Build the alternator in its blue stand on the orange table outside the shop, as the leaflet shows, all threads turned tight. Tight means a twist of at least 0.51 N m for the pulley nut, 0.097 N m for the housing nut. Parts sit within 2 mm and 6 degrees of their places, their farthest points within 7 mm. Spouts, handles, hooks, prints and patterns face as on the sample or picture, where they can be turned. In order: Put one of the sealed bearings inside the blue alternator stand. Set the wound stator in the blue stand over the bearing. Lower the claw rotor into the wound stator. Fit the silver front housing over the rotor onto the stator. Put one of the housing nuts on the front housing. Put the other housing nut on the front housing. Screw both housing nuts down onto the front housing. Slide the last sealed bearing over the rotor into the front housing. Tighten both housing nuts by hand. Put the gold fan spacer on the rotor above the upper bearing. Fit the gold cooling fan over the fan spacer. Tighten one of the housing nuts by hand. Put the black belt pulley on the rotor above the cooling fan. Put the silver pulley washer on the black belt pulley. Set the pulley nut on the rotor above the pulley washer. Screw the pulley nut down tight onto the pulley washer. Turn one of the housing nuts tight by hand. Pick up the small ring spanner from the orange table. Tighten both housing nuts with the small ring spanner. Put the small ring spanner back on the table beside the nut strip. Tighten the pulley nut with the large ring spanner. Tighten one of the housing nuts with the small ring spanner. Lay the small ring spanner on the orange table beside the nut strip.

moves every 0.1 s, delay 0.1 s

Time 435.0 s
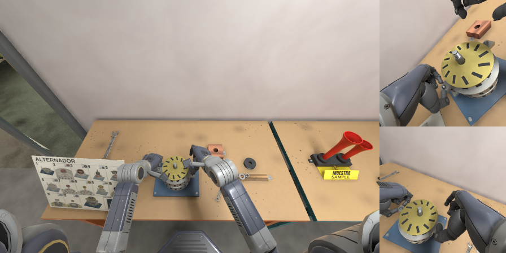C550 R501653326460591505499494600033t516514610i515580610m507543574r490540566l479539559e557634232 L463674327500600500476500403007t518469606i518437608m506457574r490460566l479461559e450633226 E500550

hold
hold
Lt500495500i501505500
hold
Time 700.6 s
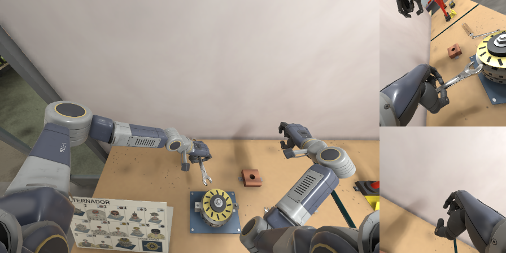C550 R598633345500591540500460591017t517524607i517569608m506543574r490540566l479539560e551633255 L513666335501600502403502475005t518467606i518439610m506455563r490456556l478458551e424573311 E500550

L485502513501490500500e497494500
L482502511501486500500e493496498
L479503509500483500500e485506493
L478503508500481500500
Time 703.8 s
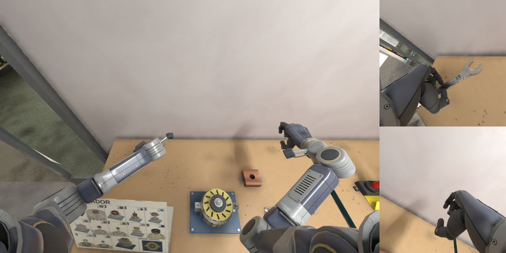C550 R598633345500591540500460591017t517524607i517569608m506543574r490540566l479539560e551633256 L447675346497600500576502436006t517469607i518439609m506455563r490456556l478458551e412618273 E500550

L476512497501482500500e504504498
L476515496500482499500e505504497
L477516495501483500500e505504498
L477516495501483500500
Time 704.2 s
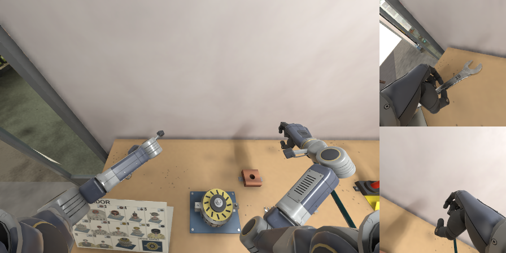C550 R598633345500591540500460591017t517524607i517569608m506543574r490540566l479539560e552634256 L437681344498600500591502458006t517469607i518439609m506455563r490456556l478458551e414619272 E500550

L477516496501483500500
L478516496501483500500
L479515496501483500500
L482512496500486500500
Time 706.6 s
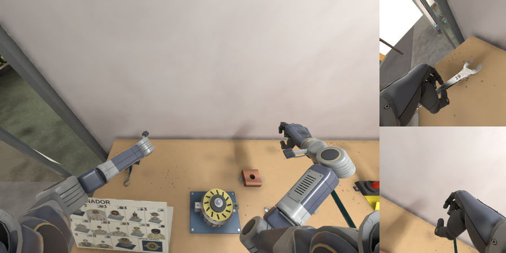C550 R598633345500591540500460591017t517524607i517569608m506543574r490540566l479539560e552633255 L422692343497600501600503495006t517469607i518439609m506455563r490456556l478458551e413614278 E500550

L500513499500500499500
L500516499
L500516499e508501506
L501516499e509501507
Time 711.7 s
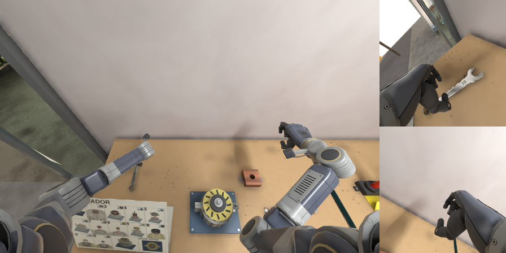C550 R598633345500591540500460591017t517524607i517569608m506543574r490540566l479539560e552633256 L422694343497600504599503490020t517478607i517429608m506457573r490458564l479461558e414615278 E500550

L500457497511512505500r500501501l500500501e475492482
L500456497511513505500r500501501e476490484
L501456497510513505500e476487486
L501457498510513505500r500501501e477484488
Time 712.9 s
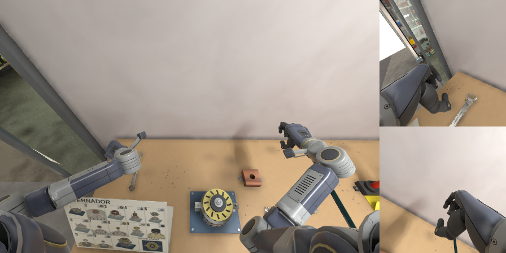C550 R598633345500591540500460591017t517524607i517569608m506543574r490540566l479539560e552633256 L422657343491592538587525458020t517478607i517429608m506457574r490460566l478461559e391603263 E500550

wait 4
Ri499501500 L501500499
Rt515504503i499510505m499500508r500500502
Rt537525500i500532510m498513534r499499517l500499506
Rt546544488i502555500m497559550r496528548l495510531
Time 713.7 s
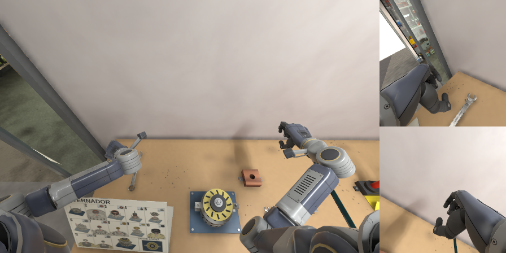C550 R598633345500591540500460591018t527527609i516576612m506543581r490540568l479539560e552633256 L423657343491592538587525459020t517478607i517429608m506457574r490460566l478461559e391603264 E500550

Rt532557474i507555487m499601521r492580544l486546543
Rt503556467i508535484m500587493r494598511l477577519
Rt489537477i507514490m501545480l485569492
Rt493515488l492533485
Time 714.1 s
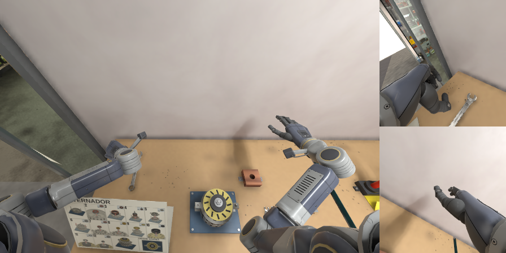C550 R598633345500591540500460591031t568594579i523638603m504643612r483627612l460600601e552633256 L423657343491592538587525459020t517478607i517429608m506457574r490460566l478461559e391603264 E500550

Rt497499502i498489510m500493506r500503498l499508494
Rt496484511i491459525m499452519r501476513l501491507
Rt486471514i492429524m500410498r504425509l509458515
Rt475460507i496427511m502414464r506408471l517428493
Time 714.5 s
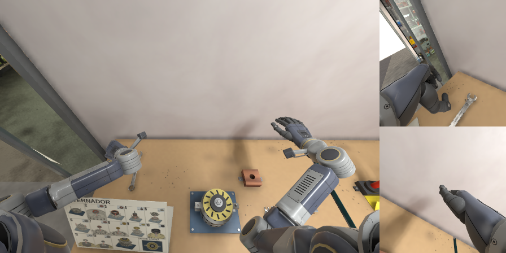C550 R598633345500591540500460591006t557592584i518612621m503613625r484621615l459611596e552633256 L423657343491592538587525459020t517478607i517429608m506457574r490460566l478461559e391603264 E500550

Rt468459494i500455500m503452451r505438451l517437464
Rt478474492i501480497r503479462l519472458
Rt487485495l506495478
Rt495495499i500497499m500499496r500499493l501500494
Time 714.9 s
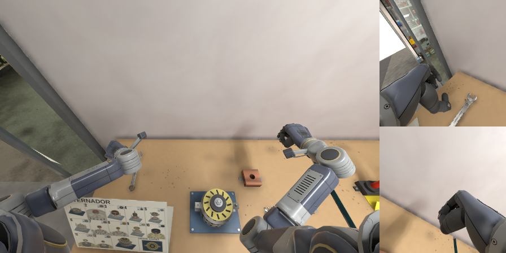C550 R598633345500591540500460591000t525548582i517553626m506544577r490540572l478539564e552633256 L423657343491592538587525459020t517478607i517429608m506457574r490460566l478461559e391603264 E500550

R498500497500499500500t497497499i500496499m500500498l500500497
R491503491500495500500
R482507484500490500500
R473510477500485500500 L500499498
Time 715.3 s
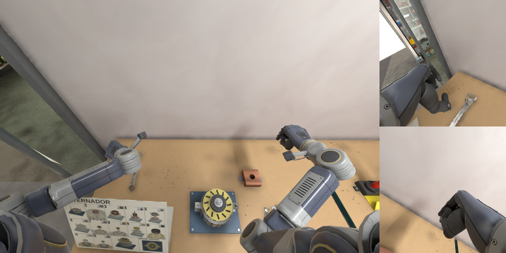C550 R596634343498592540495460591000t521544580i517549625m506544575r490540567l478539560e551634254 L423657343491592537587525459020t517478607i517429608m506457574r490460566l478461559e391603263 E500550

R467512473500482500500
R465513472500480500500
R466513472500480501500
R466514472500481501500
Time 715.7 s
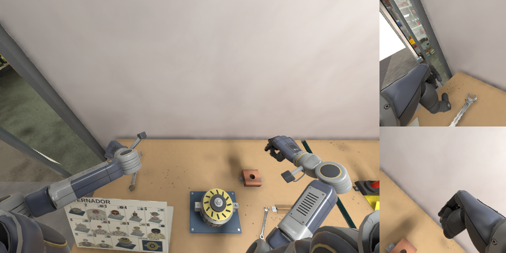C550 R581640332488592538471460587000t521544580i517548625m506544575r490540566l478539560e550635242 L423657343491592538587525459020t517478607i517429608m506457574r490460566l478461559e391603264 E500550

R466514473500481500500
R466513473500481500500
R465513472500480501500
R465514472500480501500
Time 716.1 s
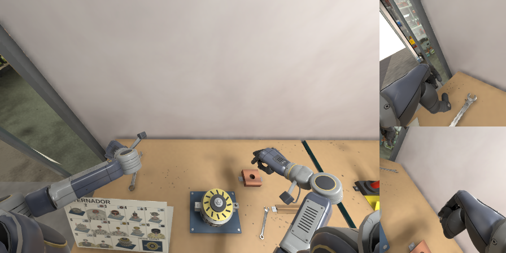C550 R566646320477592533448460575000t521544580i517548625m506544575r490540566l478539560e550634230 L423657343491592537587525459020t517478607i517429608m506457574r490460566l478461559e391603264 E500550

R466514473500481500500
R467514473500481500500
R468514475500482501500
R474516479500487500500
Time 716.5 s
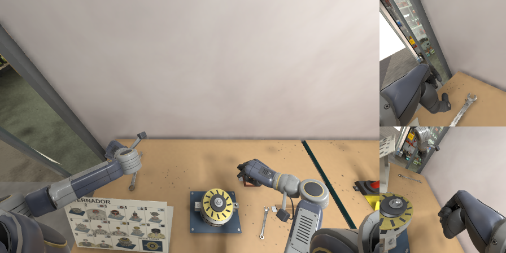C550 R550652308469591526428459557000t521544580i517548625m506544575r490540566l478539560e551632220 L423657343491592538587525459020t517478607i517429608m506457574r490460566l478461559e391603264 E500550

R481518484500491500500
R485521487
R488523489
R490521490
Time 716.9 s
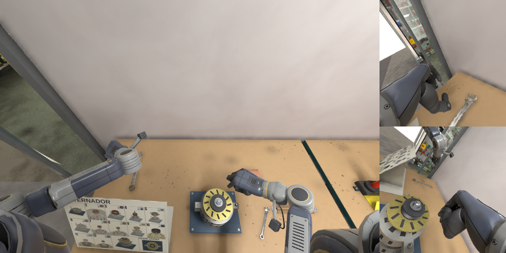C550 R542660302466591522422459548000t521544580i517548625m506544575r490540566l478539560e552629213 L423657343491592537587525459020t517478607i517429608m506457574r490460566l478461559e391603264 E500550

R493518492
R496510495
R500503498
hold
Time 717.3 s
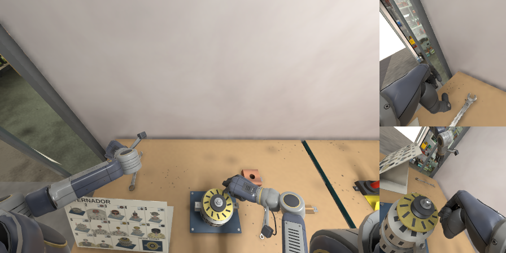C550 R539666299466591522423459549000t521544580i517548625m506544575r490540566l478539560e552627208 L423657343491592538587525459020t517478607i517429608m506457574r490460566l478461559e392603264 E500550

hold
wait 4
R501503499
R501507499
R501507499
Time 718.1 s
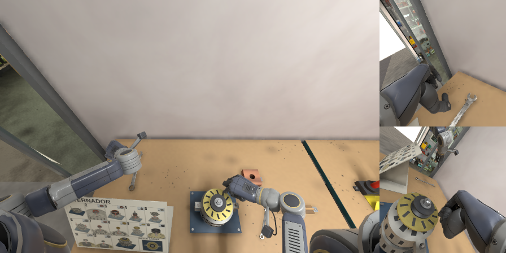C550 R539667299466591522423459549000t521544580i517548625m506544575r490540566l478539560e552627208 L423657343491592538587525459020t517478607i517429608m506457574r490460566l478461559e392603264 E500550

R500506499
R500504499
R500502499
R501501499
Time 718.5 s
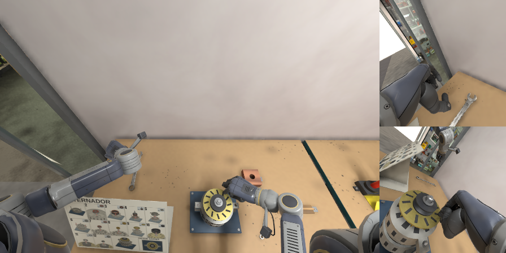C550 R539670299466591522423459548000t521544580i517548625m506544575r490540566l478539560e552627208 L423657343491592537587525459020t517478607i517429608m506457574r490460566l478461559e391603264 E500550

hold
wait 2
R500500499
R500501499
R501501499
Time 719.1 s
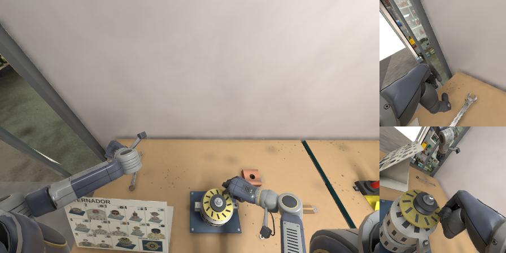C550 R539670299466591522423459549000t521544580i517548625m506544575r490540566l478539560e552627208 L423657343491592538587525459020t517478607i517429608m506457574r490460566l478461559e391603264 E500550

R502500498
R503500497
R503500497
R503500496
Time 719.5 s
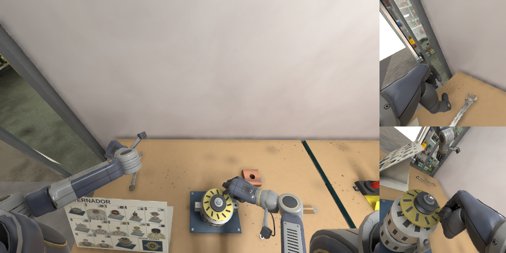C550 R540670299466591522423459549000t521544580i517549625m506544575r490540566l478539560e552627208 L423657343491592538587525459020t517478607i517429608m506457574r490460566l478461559e392603264 E500550

R504500495
R504500495i500499500
R504500495
R503500496
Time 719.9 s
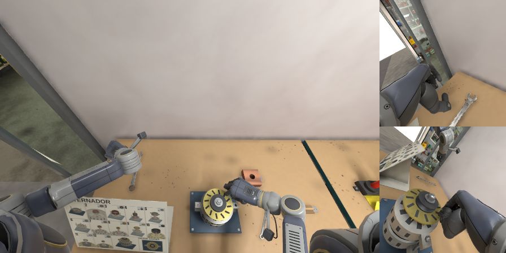C550 R541670298466591522423459549000t521544580i517549625m506544575r490540566l478539560e552626207 L423657343491592538587525459020t517478607i517429608m506457574r490460566l478461559e392603264 E500550

R503500496i500499500
hold
hold
hold
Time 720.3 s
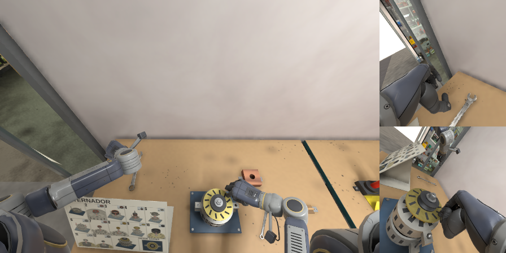C550 R542670296466591522423459549000t521544580i517548625m506544575r490540566l478539560e552626207 L423657343491592538587525459020t517478607i517429608m506457574r490460566l478461559e392603264 E500550

hold
R501501498499500500500
R501501497
R502500495
R503500494
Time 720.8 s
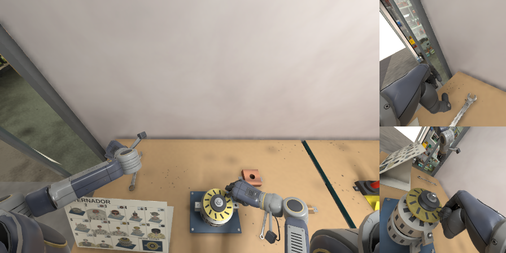C550 R542671296466592521423460549000t521544580i517548625m506544575r490540566l478539560e552626207 L423657343491592537587525459020t517478607i517429608m506457574r490460566l478461559e392603264 E500550

R503500495
hold
hold
hold
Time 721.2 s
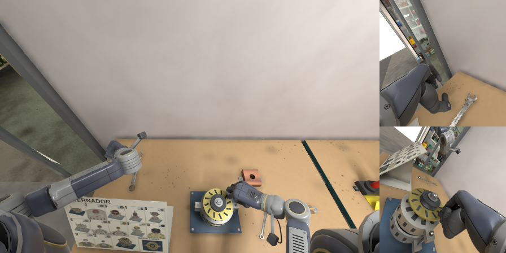C550 R543671295466592521423460549000t521544580i517548625m506544575r490540566l478539560e551626206 L423657343491592538587525459020t517478607i517429608m506457574r490460566l478461559e392603264 E500550

hold
R501494499
R501486500
R503477506
R504472511i500501500
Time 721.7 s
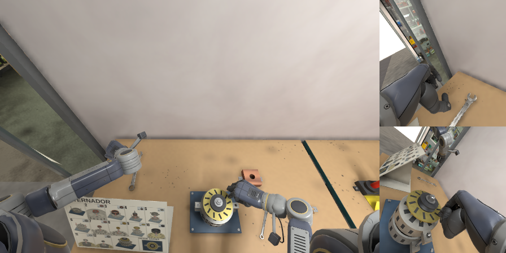C550 R543667295466592521423460549000t521544580i517547624m506544575r490540566l478539560e551626206 L423657343491592538587525459020t517478607i517429608m506457574r490460566l478461559e391603264 E500550

R504473513
R504477512
R503486507
hold
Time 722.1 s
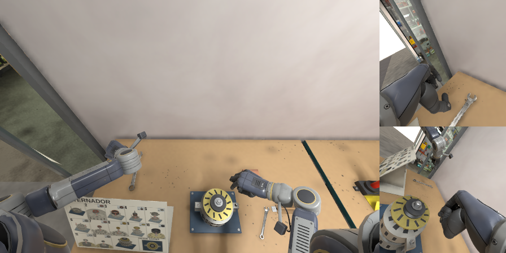C550 R545656300466592521423460549000t521544580i517548624m506544575r490540566l478539560e552629212 L423657343491592537587525458020t517478607i517429608m506457574r490460566l478461559e392603264 E500550

hold
hold
Rt500500502i499503501
Rt499498518i498517504
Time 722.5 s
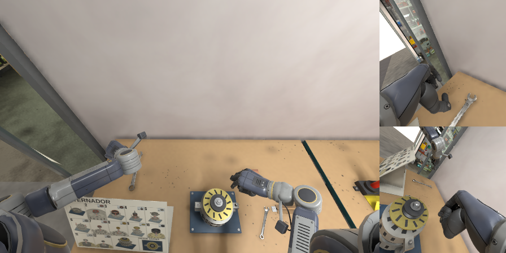C550 R545656301466592521423460549000t521544580i517548624m506544575r490540566l478539560e552629213 L423657343491592538587525459020t517478607i517429608m506457574r490460566l478461559e391603264 E500550

Rt497481538i497537504
Rt496458539i499547499
Rt496449522i500538495l501500500
Rt498465505
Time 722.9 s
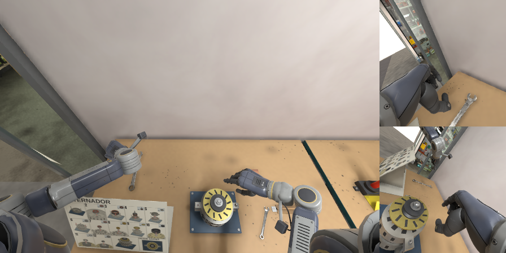C550 R545656301466592521423460549038t517515623i515592627m506544575r490540566l478539560e552629213 L423657343491592537587525459020t517478607i517429608m506457574r490460566l478461559e391603264 E500550

Rt499484499
Rt499493499
hold
hold
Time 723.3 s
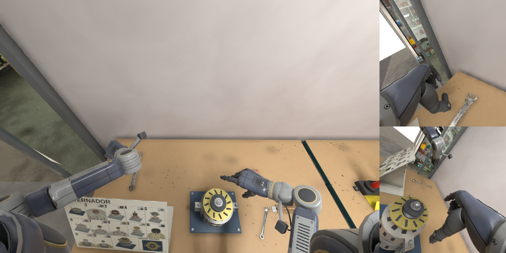C550 R545656301466592521423460549071t515489623i515605624m506544575r490540566l479539560e552629213 L423657343491592538587525459020t517478607i517429608m506457574r490460566l478461559e391603264 E500550

R498504507499499497500t500512501i500485502 L505499499499504501500
R496510516497497494500t500516500i500482497 L510498500498509502500
R494514524495496491500t500515496i500485494 L515497501497513503500
R493517529495496490500t500512489i501487483 L518497501497516503500
